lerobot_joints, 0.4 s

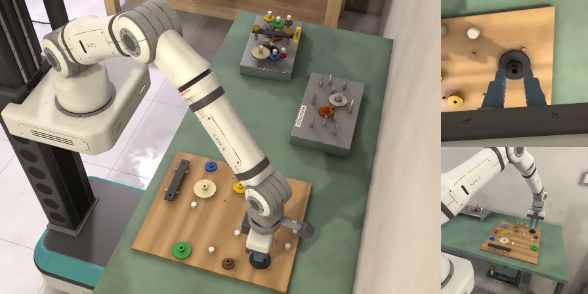R joints 26 51 80 0 49 -26, 633 -280 903, 0 0 -100, 0 -100 0, 22. Torso joints 545. Base. Camera 714 -822 1893, -20 62 -76, 95 31 0
{"j1.pos": 26.1, "j2.pos": 50.6, "j3.pos": 80.2, "j4.pos": 0.3, "j5.pos": 49.3, "j6.pos": -26.1, "grip.pos": 20, "t1.pos": 544.5, "forward.pos": 0.0, "left.pos": 0.0, "turn_left.pos": 0.0}

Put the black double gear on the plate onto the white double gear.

{"j1.pos": 26.1, "j2.pos": 52.1, "j3.pos": 80.3, "j4.pos": 0.3, "j5.pos": 47.6, "j6.pos": -26.1, "grip.pos": 20, "t1.pos": 544.6, "forward.pos": 0.0, "left.pos": 0.0, "turn_left.pos": 0.0}
